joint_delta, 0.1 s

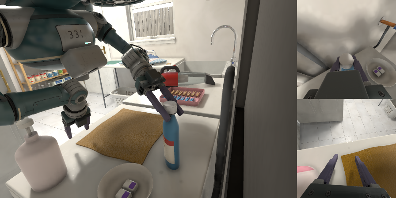R joints 48 39 -94 122 -101 73 -84, 82 -66 911, -51 21 -83, 30 95 5, 56. L joints 44 19 -64 103 11 -62 45, 457 -24 1028, 73 -37 -57, -46 -89 -1, 35. Torso joints 664. Camera 600 -380 1238, -47 79 -39, 87 48 -10

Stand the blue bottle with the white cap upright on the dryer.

R500500500501500500500500 L511503500509511491503494
